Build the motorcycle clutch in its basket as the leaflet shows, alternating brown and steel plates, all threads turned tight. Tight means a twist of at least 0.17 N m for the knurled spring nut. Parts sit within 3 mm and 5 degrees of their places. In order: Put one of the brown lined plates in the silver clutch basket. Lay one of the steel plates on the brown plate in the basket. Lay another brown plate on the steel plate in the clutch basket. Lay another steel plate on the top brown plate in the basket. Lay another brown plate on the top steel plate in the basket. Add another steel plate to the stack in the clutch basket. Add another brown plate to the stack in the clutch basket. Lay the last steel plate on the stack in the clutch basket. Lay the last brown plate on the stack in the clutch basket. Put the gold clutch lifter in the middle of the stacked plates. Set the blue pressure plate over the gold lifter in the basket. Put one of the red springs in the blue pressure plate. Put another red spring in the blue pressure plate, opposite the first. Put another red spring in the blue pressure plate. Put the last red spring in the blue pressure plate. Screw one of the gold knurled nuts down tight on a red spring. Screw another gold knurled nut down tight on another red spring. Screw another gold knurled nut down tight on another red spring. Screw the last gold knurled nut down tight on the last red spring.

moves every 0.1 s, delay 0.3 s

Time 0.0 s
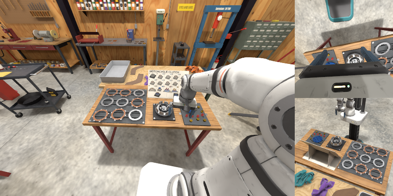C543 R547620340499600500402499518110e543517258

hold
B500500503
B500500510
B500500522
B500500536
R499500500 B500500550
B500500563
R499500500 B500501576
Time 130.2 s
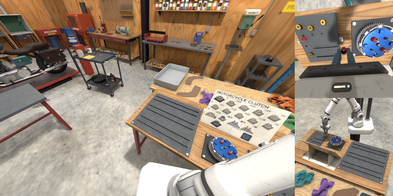C543 R647653297500600500416500554018e586529272

R476502527
R483501519
R492500510
hold
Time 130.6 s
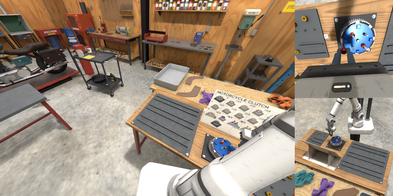C543 R636652310500600500416500554018e580527278

hold
hold
R500508500
R500516500
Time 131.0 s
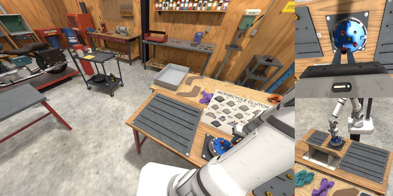C543 R632653313500600500416500554018e579527278

R500522500
R500522500
R499519500
R500515500500500500510
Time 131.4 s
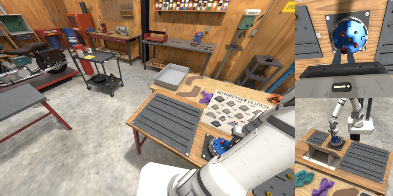C543 R632657314500600500416500554018e582529281

R500509500500500500509
hold
hold
hold
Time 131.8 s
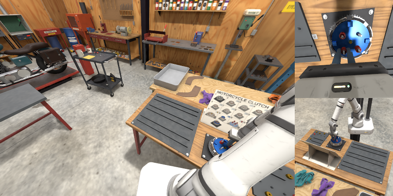C543 R632665313500600500416500554018e586532283

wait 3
R500490500
R501479499
R504468496
R509465491500500500504
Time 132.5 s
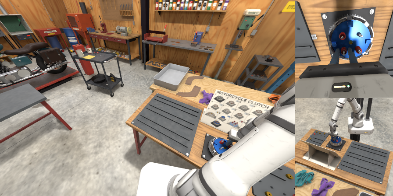C543 R632664313500600500416500554027e585531283

R521476480
R532490470
R538501464
R540505463
